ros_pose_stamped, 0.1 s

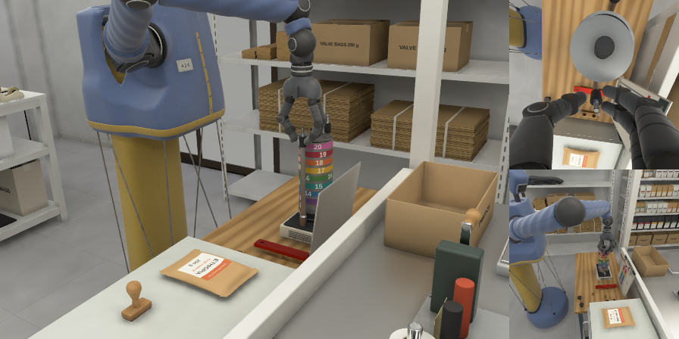R 715 -210 1101, 0 -1 -100, 99 11 -1, 26, tips 0 -25 176, 15 23 178, -15 24 177. Base. Camera 1409 -1475 1556, -53 77 -36, 83 55 -4
pose: {position: {x: 0.7151, y: -0.2097, z: 1.1010}, orientation: {x: 0.668, y: 0.745, z: -0.004, w: 0.001}}
gripper: {position: 0.0255}
thumb: {thumb_x: 0.0000, thumb_y: -0.0246, thumb_z: 0.1761}
index: {index_x: 0.0152, index_y: 0.0234, index_z: 0.1784}
middle: {middle_x: -0.0152, middle_y: 0.0235, middle_z: 0.1775}
base: {forward: 0.0000, left: 0.0000, turn_left: 0.000}

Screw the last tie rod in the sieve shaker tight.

pose: {position: {x: 0.7148, y: -0.2106, z: 1.1016}, orientation: {x: 0.498, y: 0.867, z: -0.004, w: 0.001}}
gripper: {position: 0.0258}
thumb: {thumb_x: 0.0000, thumb_y: -0.0255, thumb_z: 0.1760}
index: {index_x: 0.0152, index_y: 0.0231, index_z: 0.1784}
middle: {middle_x: -0.0152, middle_y: 0.0235, middle_z: 0.1785}
base: {forward: 0.0000, left: -0.0001, turn_left: 0.000}
